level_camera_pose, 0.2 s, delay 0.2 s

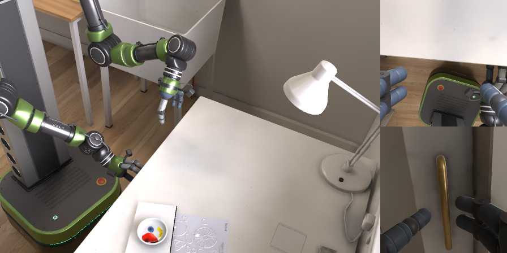R -108 1158 907, 88 -4 -47, -3 -100 2, 26, tips 0 -22 145, 12 21 147, -12 21 147. L -26 961 1049, -1 100 0, -46 0 -89, 82, tips 0 50 146, 12 -49 147, -12 -49 147. Base. Camera 1191, 3 70 71, 100 -5 0
R473789477588496453497400502026t500500500i500500500m500500500 L493740512499600500454500411082t500500500i500500500m500500500 B500500500

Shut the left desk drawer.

R458789485588496453497400502027 L493740512500600500454500411082m500499500
